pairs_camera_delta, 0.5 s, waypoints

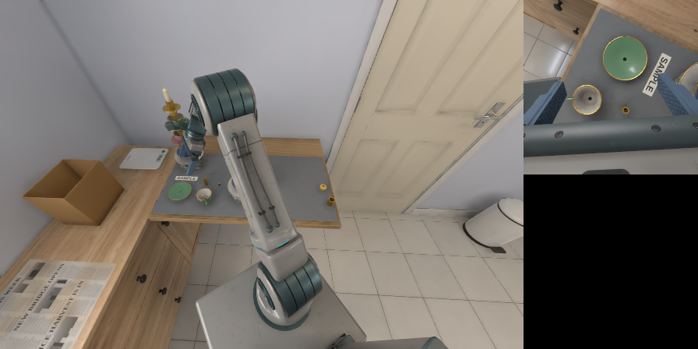R -302 -48 761, -44 76 48, -48 -65 59, 110. Base. Head -31 48. Camera 1553, 0 -67 -74

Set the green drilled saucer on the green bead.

position x=-59 y=+67 z=+77 rotation rx=+0.2 ry=+3.4 rz=+3.4 | base forward=+0 left=+0 turn_left=+0.0 | head pan=+0.1 tilt=+0.0
